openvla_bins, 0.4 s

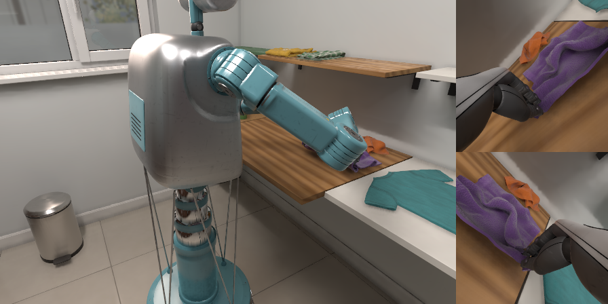R 469 33 1091, 7 90 43, 85 -28 45, 0, tips 16 37 125, 22 50 126, 4 49 124. L 349 -45 1270, 7 90 43, -89 25 -38, 0, tips 16 -37 125, 22 -51 126, 6 -50 125. Base. Camera 1328, -2 -91 -41

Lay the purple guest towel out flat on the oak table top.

122 102 118 128 130 129 0 128 128 128 128 128 128 128 128 128 123 102 119 128 126 127 1 128 128 128 128 128 128 128 128 128 128 128 128
